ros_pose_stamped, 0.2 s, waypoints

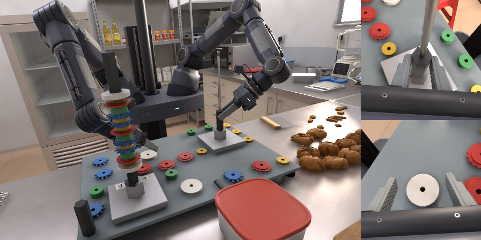R 435 -150 879, -36 61 -71, 87 50 0, 72. L 473 122 940, -38 -66 -65, -87 50 0, 27. Base. Camera 1092 -259 1213, -88 32 -36, 37 92 -8
right_pose: {position: {x: 0.4347, y: -0.1498, z: 0.8789}, orientation: {x: -0.463, y: -0.800, z: -0.189, w: 0.332}}
right_gripper: {position: 0.0720}
left_pose: {position: {x: 0.4726, y: 0.1218, z: 0.9399}, orientation: {x: 0.454, y: -0.785, z: 0.209, w: 0.365}}
left_gripper: {position: 0.0267}
base: {forward: 0.0000, left: 0.0000, turn_left: 0.000}

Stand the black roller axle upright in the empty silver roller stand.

right_pose: {position: {x: 0.4350, y: -0.1500, z: 0.8646}, orientation: {x: -0.462, y: -0.800, z: -0.189, w: 0.332}}
left_pose: {position: {x: 0.4723, y: 0.1219, z: 0.9305}, orientation: {x: 0.454, y: -0.785, z: 0.209, w: 0.366}}
left_gripper: {position: 0.0178}
base: {forward: -0.0002, left: 0.0004, turn_left: 0.000}
